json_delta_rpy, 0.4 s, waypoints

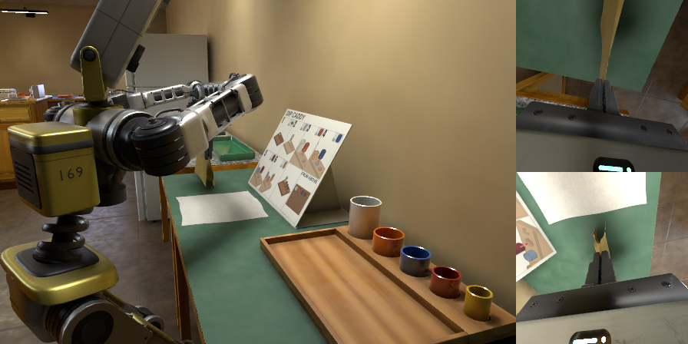R 451 123 122, 6 9 -99, -86 51 0, 2. L 547 290 123, -5 -9 -99, -86 50 0, 2. Base. Camera -339 -816 399, 72 65 -27, 67 -74 0

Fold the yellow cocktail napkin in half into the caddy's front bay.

{"right": {"position": {"x": -23.4, "y": -61.1, "z": 42.7}, "rotation": {"roll": 0.0, "pitch": 0.1, "yaw": 4.9}, "grip": 0.00}, "left": {"position": {"x": -37.4, "y": -53.7, "z": 42.4}, "rotation": {"roll": 0.0, "pitch": -0.1, "yaw": 4.8}, "grip": 0.00}}
